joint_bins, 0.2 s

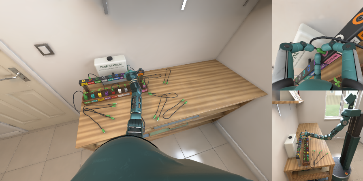R joints 16 29 69 -43 29 -133, 762 -111 193, 98 6 -21, -21 -6 -98, 24, tips 0 -20 135, 18 10 136, -18 10 136. Torso joints 638. Base. Camera 104 -19 708, 62 -15 -77, -24 -97 0

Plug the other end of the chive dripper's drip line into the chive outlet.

128 128 129 127 128 129 50 128 128 128 128 128 128 129 128 128 128 128 128 128
